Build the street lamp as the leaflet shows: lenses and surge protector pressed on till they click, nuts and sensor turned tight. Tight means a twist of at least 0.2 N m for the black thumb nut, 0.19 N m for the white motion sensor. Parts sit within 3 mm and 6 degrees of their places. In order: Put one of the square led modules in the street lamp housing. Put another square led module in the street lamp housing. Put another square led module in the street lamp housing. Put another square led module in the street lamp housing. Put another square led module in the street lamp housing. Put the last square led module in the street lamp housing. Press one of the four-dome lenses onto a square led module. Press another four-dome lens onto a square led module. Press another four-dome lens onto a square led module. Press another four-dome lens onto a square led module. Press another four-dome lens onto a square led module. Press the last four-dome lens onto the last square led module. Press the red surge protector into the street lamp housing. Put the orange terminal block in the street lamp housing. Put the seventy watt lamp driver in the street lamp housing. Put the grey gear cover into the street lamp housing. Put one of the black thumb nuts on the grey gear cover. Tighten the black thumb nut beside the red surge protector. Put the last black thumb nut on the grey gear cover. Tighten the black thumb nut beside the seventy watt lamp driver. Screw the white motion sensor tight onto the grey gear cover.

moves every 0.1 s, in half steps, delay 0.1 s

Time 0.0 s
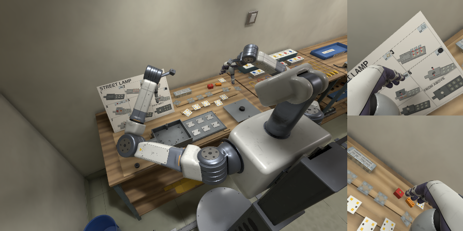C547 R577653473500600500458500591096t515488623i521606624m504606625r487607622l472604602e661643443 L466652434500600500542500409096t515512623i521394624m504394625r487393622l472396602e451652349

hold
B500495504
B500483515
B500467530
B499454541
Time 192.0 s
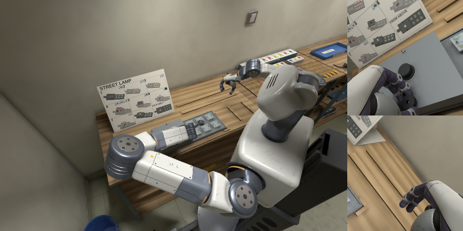C547 R577669460500600500429500570042t515518624i524575626m506575625r490540566l479539560e675641432 L497694384499600500560500420016t520469623i524436626m506441624r489457555l478458551e462606310

Lt487475489m500507496
L502500500
L500500500500500500500
hold
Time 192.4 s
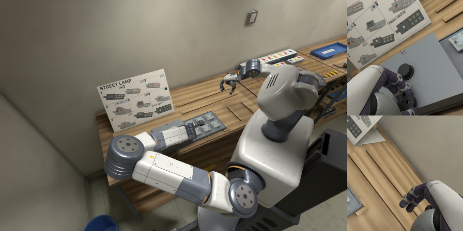C547 R577669460500600500429500570042t515518624i524575626m506575625r490540566l479539560e675641432 L497694384499600500560500420016t519469623i524436626m505441624r489457555l478458551e462606310

hold
Lt488475489
Lt491482493i498512496m501505498
Lt497495498i500504499m500502499
L502500500500504498500t500501500i500499500m500499500
Lt500503500i500497500m500496500
Lt498505500i500495500m500493500r500500501
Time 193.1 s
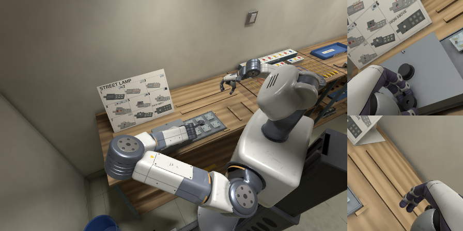C547 R577669460500600500429500570042t515518624i524575626m506575625r490540566l479539560e675641432 L497694384499600500560500420019t520471624i525434626m505440624r489457555l478458551e462606309

L502500502t497510501i499491500m501486501r500501502l500501501
Lt497508501m502486501r500502506l501502505
Lt497505501i499496500m501492501r500501504l500502504
Lt498501500i500500499m501499500r500501506l501501506
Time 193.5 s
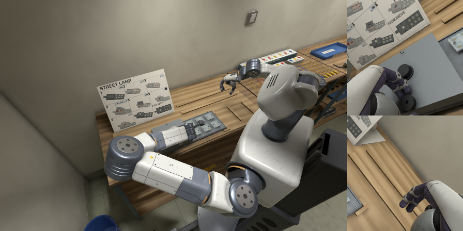C547 R577669460500600500429500570042t515518624i524575626m506575625r490540566l479539560e675641432 L497694384500600500559500419039t517479624i524425626m506426625r490459559l478460553e462606309

Lr500501505
Li500501500r500501505l501500504
Lr500500502
Lr500500501
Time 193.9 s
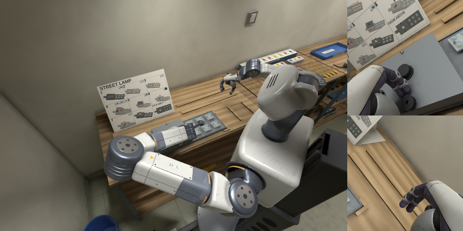C547 R577669460500600500429500570042t515518624i524575626m506575625r490540566l479539560e675641432 L497694384500600500559500419038t515480624i524426625m507426625r490460566l479461559e462606309

hold
L500494500
L498482500
L490470497500498500500
L465472490500492500500
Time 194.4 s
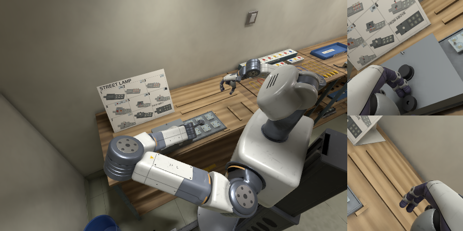C547 R577669460500600500429500570042t515518624i524575626m506575625r490540566l479539560e675641432 L497692384500600500559500420038t515480624i524427626m507426625r490460566l479460559e462604308

L438482481500484500500
L404492475500470500500e493496441
L384500473500460500500e494502445
L374506477500454500500e495506457
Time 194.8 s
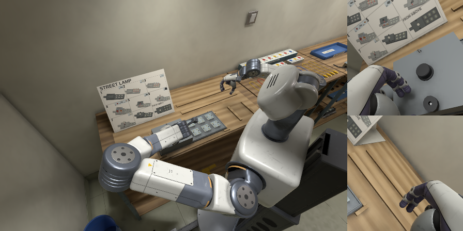C547 R577669460500600500429500570042t515518624i524575626m506575625r490540566l479539560e675641432 L483688380500600500570500429038t515480624i524427626m507426625r490460566l479460559e461603297

L371510483500450500500
L370512491500448500500
L369516497500446502500
L370518507500444502500e495518528
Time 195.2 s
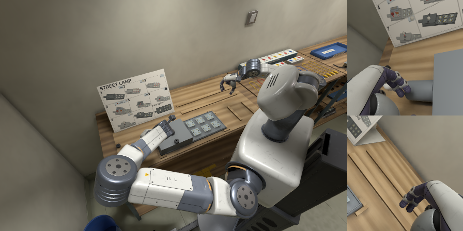C547 R577669460500600500429500570042t515518624i524575626m506575625r490540566l479539560e675641432 L458690377501600500590499456038t515480624i524427626m507426625r490460566l479460559e459607293

L373518516500446502500e497518544
L374518524500448500500e498526556
L376520530500450500500e500532568
L381520535500454502500
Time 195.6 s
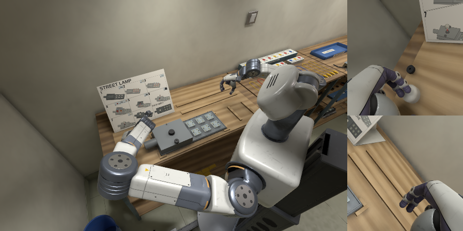C547 R577669460500600500429500570042t515518624i524575626m506575625r490540566l479539560e675641432 L433694380501600500600499492038t515480624i524427626m507426625r490460566l479460559e459612303

L391522538500462502500
L418522533500474502500
L443518524500484502500
L472510513500492502500
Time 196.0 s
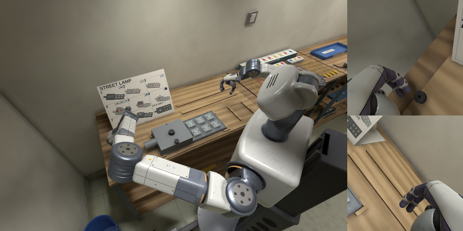C547 R577669460500600500429500570042t515518624i524575626m506575625r490540566l479539560e675641432 L413698386501600500599499515038t515480624i524427626m507426625r490460566l479460559e460621316

hold
hold
hold
hold
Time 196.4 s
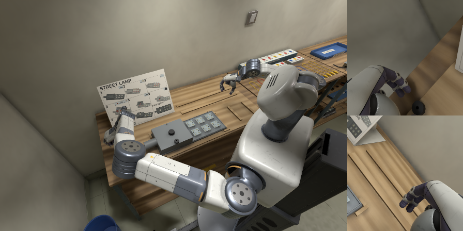C547 R577669460500600500429500570042t515518624i524575626m506575625r490540566l479539560e675641432 L411699387500600500598500517038t515480624i524427626m507426625r490460566l479460559e460622317

L500520502
L500538502
L500548500e501522508
L498540500e501518506
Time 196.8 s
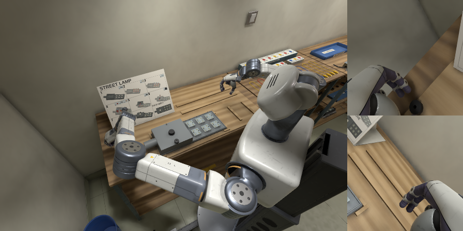C547 R577669460500600500429500570042t515518624i524575626m506575625r490540566l479539560e675641432 L411704388500600500598500517038t515480624i524427626m507426625r490460566l479460559e460625318

L500524500e501510506
Le502502502
L500502500
hold
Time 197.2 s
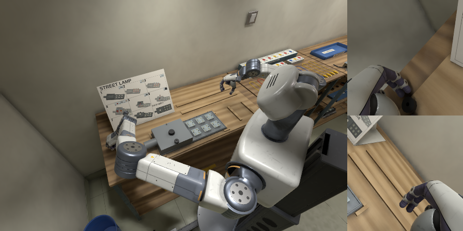C547 R577669460500600500429500570042t515518624i524575626m506575625r490540566l479539560e675641432 L411708387500600500598500517038t515480624i524427626m507426625r490460566l479460559e460626319

hold
Lt500495500i500506500m500504500
hold
Li500506500m500504500
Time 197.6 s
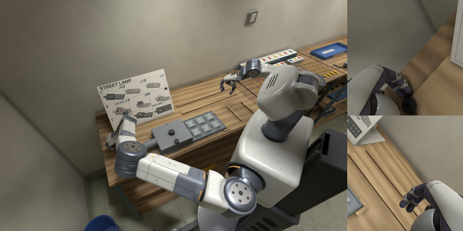C547 R577669460500600500429500570042t515518624i524575626m506575625r490540566l479539560e675641432 L411708388500600500598500517031t515476624i524431626m507429625r490460566l479460559e460626319

Lt500496500i500506500m500504500
Lt500496500i500506500m500504500
Li500506500m500504500
Lt500501500i500502500m500504500
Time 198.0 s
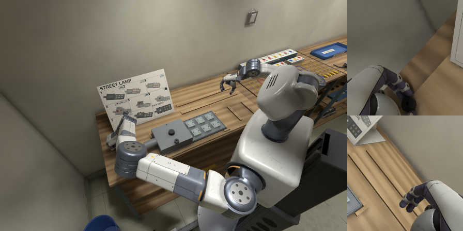C547 R577669460500600500429500570042t515518624i524575626m506575625r490540566l479539560e675641432 L411708388500600500598500517023t515473625i524436626m507434625r490460566l479460559e460626319

Lt500501500m500504500
Li500500499m500504500
Lm500504500
Lm500505500
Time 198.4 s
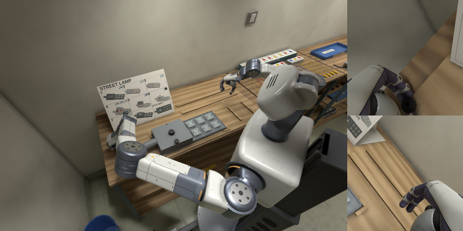C547 R577669460500600500429500570042t515518624i524575626m506575625r490540566l479539560e675641432 L411708388500600500598500517023t515475625i524437625m507438625r490460566l479460559e460626319

Lt500494499i500503500m500501500
Lt500489497i499505499m500502498r500500498l500500498
Lt501484496i499507498m499504497r500500497
Lt501489497i499505498l501500497
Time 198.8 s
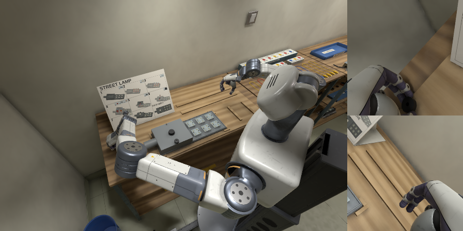C547 R577669460500600500429500570042t515518624i524575626m506575625r490540566l479539560e675641432 L411708388500600500598500517020t515473624i524438625m506438625r490460564l478460558e460626319

Lt501491498r500500497
Lr500500497l501499498
Lm500504499l500500498
Lr500500497l500500498
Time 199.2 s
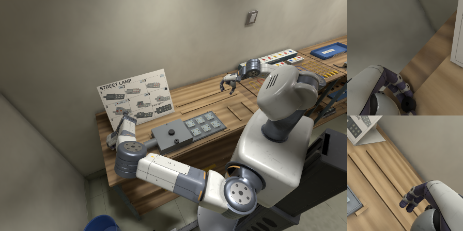C547 R577669460500600500429500570042t515518624i524575626m506575625r490540566l479539560e675641432 L411708388500600500598500517020t515473624i524438625m506438625r490460561l479460555e460626319

L502498500
L510484503r500499497l500499498
L521470508502498500500
L548458520502496500500
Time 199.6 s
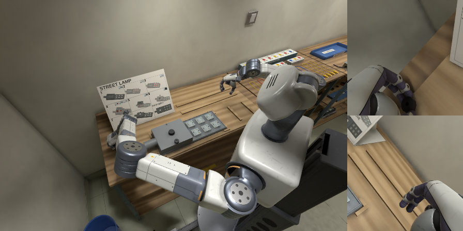C547 R577669460500600500429500570042t515518624i524575626m506575625r490540566l479539560e675641432 L412705388500600500598500518020t515473624i524438625m506438625r490459558l478459553e460624319

L575456531500494500500m500504498r500499498l500499498
L598456541500490500500e518464532
L609458547500488500500e523466543
L615462549500486500500t501488497i499507498m500505498r500498499e527474547
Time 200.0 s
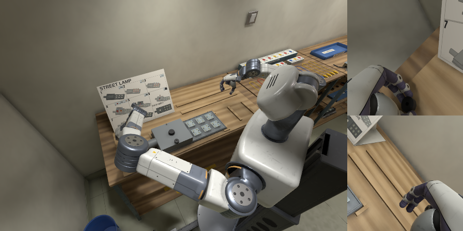C547 R577669460500600500429500570042t515518624i524575626m506575625r490540566l479539560e675641432 L430697395500600501597500524020t515473624i524438625m506438625r490459556l478458551e463617324

L613466547500486500500t501487497m500506498e523496545
L613468547500486500500t501486497
L615470547500486500500i499507498
L615472547500488500500
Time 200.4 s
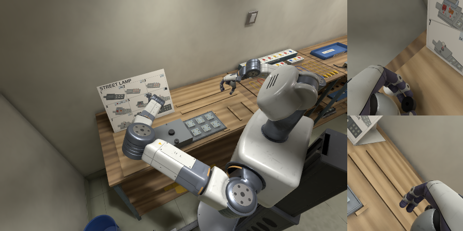C547 R577669460500600500429500570042t515518624i524575626m506575625r490540566l479539560e675641432 L452690405499600501594501533019t515472624i524438625m506438625r490457556l478458551e469616334

L615472547502488500500t500491498i499506499m500504498e547488566
L611476547500488500500e549494562
L606480544500490500500e544518559
L586488536500492498500e531536546
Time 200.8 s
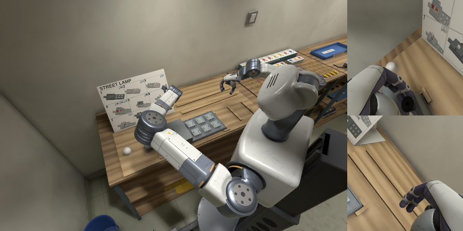C547 R577669460500600500429500570042t515518624i524575626m506575625r490540566l479539560e675641432 L474685414498600502592501540019t515473624i524438626m506438625r490457556l478458551e478616346

L560496525e519538530
L529500513500498500500t501488497i499506498m500505498e510524515
Lt501490498i499505498m500504499
L502500500
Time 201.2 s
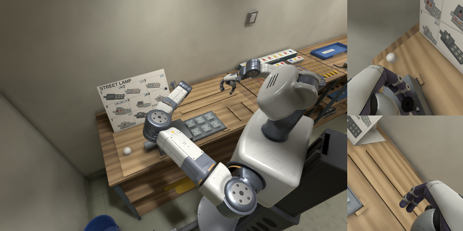C547 R577669460500600500429500570042t515518624i524575626m506575625r490540566l479539560e675641432 L482685417498600502591501542019t514473624i524438626m507438625r490457556l478458551e481621350

hold
hold
L498510498500500498500
L498518496498500498500e494524499
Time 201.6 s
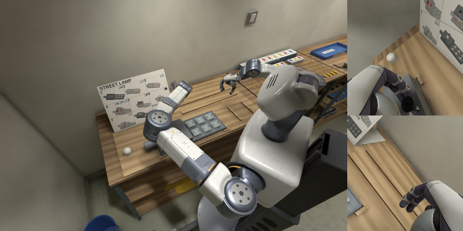C547 R577669460500600500429500570042t515518624i524575626m506575625r490540566l479539560e675641432 L482685417499600502591500542020t514473625i524438625m507438625r490457556l478458551e481621350

L496524496e494532501
L498524496498500498500e494530499
L498518498e496522500
L500512498e496524500
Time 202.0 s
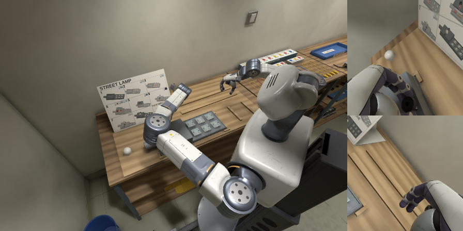C547 R577669460500600500429500570042t515518624i524575626m506575625r490540566l479539560e675641432 L482689416500600500591500542020t514473625i524438625m507438625r490457556l478458551e479627350

L500510500e498526502
L498514500e496524498
hold
L500504500t502490497i499506498m499505497
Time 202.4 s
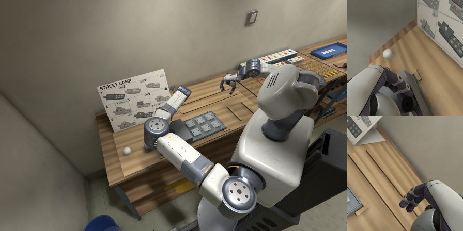C547 R577669460500600500429500570042t515518624i524575626m506575625r490540566l479539560e675640432 L482692416500600501591500542020t514473625i524438625m507438625r490457556l478458551e479631350

hold
hold
Lm500503499
Lt501492498i499505499
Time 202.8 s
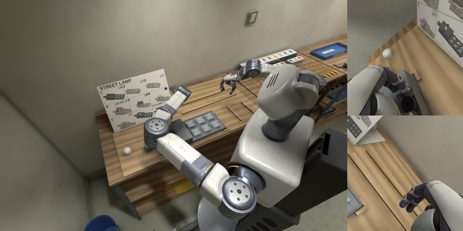C547 R577669460500600500429500570042t515518624i524575626m506575625r490540566l479539560e675640432 L482692416500600501591500542019t515473624i524438625m506439624r490457556l478458551e479631350

L500502500t500497500i500502500m500501500
L498506498t500501500i500499500m500499500
L496506498t500503500i500497500m500497500
L496504498t500504500i500495500m500495500
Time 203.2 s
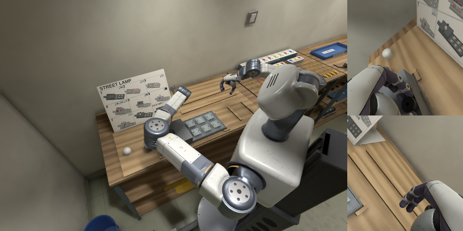C547 R577669460500600500429500570042t515518624i524575626m506575625r490540566l479539560e675640432 L482692416500600501591500542023t515475624i524437625m506437625r490457556l478458551e478632349

L496500498t500506500i500491500m500492500r500502504l500501503
Lt500506500m500493501
Lt500502500r500502507l501502506
Lt500499500m500498500l500501504
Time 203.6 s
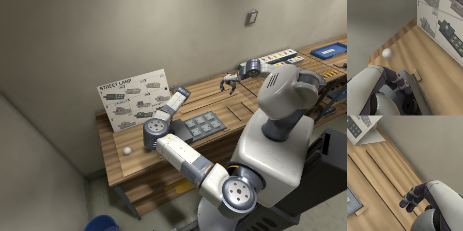C547 R577669460500600500429500570042t515518624i524575626m506575625r490540566l479539560e675640432 L481692416500600501591500542037t515481624i524428625m506429625r490459560l478460554e478632349

Lm500499500l500500503
L499500492r500500502l500500502
L491500471m500499500r500500502
L479500457r500500502e472478467
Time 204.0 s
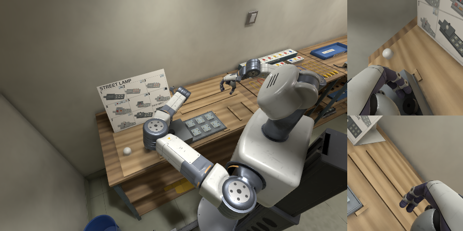C547 R577669460500600500429500570042t515518624i524575626m506575625r490540566l479539560e675640432 L481692414500600501591500542036t515479625i524428625m506428625r490460564l478460558e477632347

L458498465r500500502l501500501e474472467
L447498488e484478478
L453500521t502496499e504496504
L473502543t504495500l500501501e521510529
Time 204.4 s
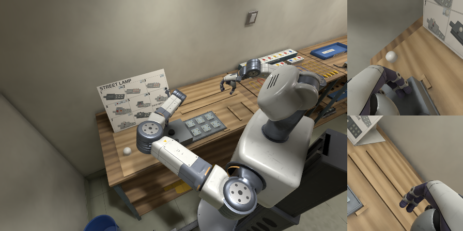C547 R577669460500600500429500570042t515518624i524575626m506575625r490540566l479539560e675640432 L473692410500600500591500542037t511479624i524428625m506428625r490460566l479460559e473628343

L508502553t506497500e532526540
L540502541e532528540
L557502513t503504501e518516520
L550502482t499508501
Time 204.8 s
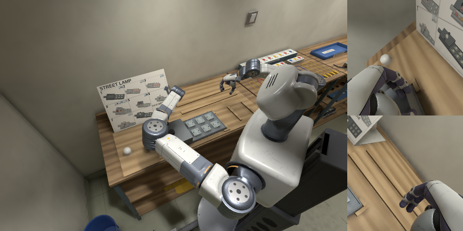C547 R577669460500600500429500570042t515518624i524575626m506575625r490540566l479539560e675640432 L477692418500600500591500542029t520472623i524428625m506428625r490460566l479461560e478632349

L527502457t496509501e482484480
L494502447t492506501e472474467
L462500459t492501500e472474465
L447500486t494496500
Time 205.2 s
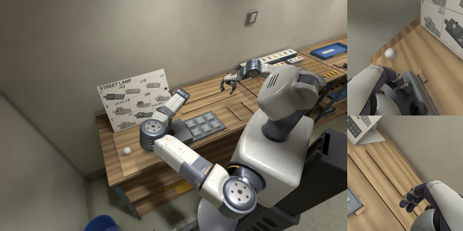C547 R577669460500600500429500570042t515518624i524575626m506575625r490540566l479539560e675641432 L478692410500600501591500542043t515486625i524428625m506428625r490460566l479461560e474628344

L451500521t497493499
L473500543t502492499
L508502553t506494500e532526540
L537502543t508500501e532528540
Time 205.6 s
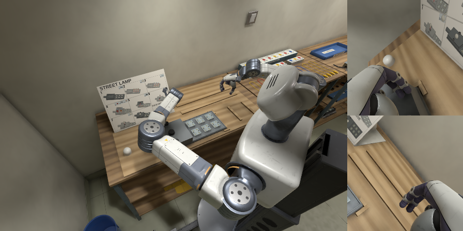C547 R577669460500600500429500570042t515518624i524575626m506575625r490540566l479539560e675641432 L472692415500600500591500542029t510472623i524428625m506428625r490460566l479461560e476629347

L557504515t507505501
L554502484t503511502
L531504457t497513502e482488480
L498502447t491511502e473474469
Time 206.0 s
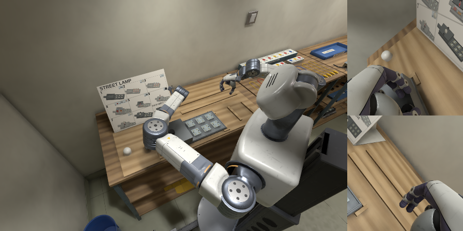C547 R577669460500600500429500570042t515518624i524575626m506575625r490540566l479539560e675641432 L481692415500600501591500542037t523480625i524428625m506428625r490460566l479461560e477631348

L463500457t490504500e472474465
L445502486t492498499
L450502518t496493499
L473500543t501491499
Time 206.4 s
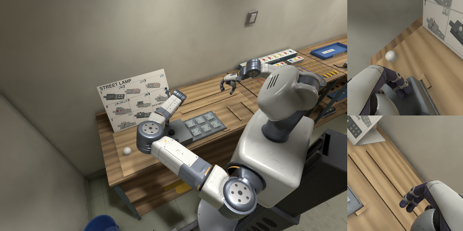C547 R577669460500600500429500570042t515518624i524575626m506575625r490540566l479539560e675641432 L473693410500600500591499542042t507485624i524428625m506428625r490460566l479461560e473628343

L508500553t507492500e532524540
L537502545t509498501e532532540
L556504517t508505502e518522520
L554504486t504513503e502500502
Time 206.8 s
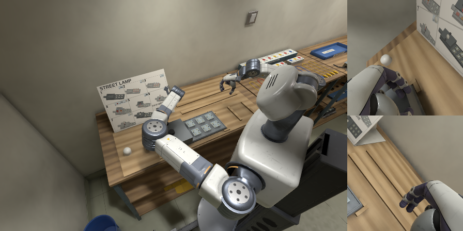C547 R577669460500600500429500570042t515518624i524575626m506575625r490540566l479539560e675641432 L476692417500600501591500542024t519466622i524428625m506428625r490460566l479461560e478632349

L533502457t498516503e482486480
L500502446t491515502e472478467
L465502458t490506501e470482462
L447502486t492499500e484488480
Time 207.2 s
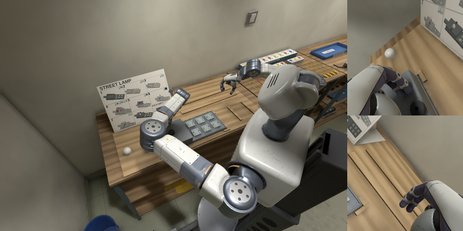C547 R578669460500600500429500570042t515518624i524575626m506575625r490540566l479539560e675641432 L478692410500600501591500542046t517489625i524428625m506428625r490460566l479461560e474629344

L451502521t495493500
L471502543t501489499
L506502553t508489500e530530538
L535502544t515495501
